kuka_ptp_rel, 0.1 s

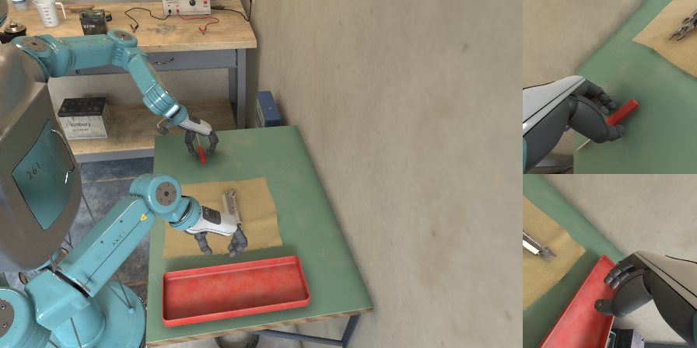R joints 79 45 -70 106 51 -77 51, 553 -193 123, 0 -1 -100, 99 12 0, 33, tips 15 23 124, 21 71 125, 4 71 125. L joints 67 62 -82 123 32 -74 82, 465 273 15, 0 0 -100, -98 -22 0, 32, tips 15 -23 124, 21 -70 125, 4 -71 125. Torso joints 334. Base. Camera 606 -689 788, 4 74 -67, 100 -3 3

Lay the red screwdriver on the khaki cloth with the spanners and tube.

L: GRIP(24.1)
L: SET_thumb({thumb_x 0.0, thumb_y -3.0, thumb_z 0.0})
L: SET_index({index_x 0.0, index_y 2.0, index_z 0.0})
L: SET_middle({middle_x 0.0, middle_y 2.0, middle_z 0.0})
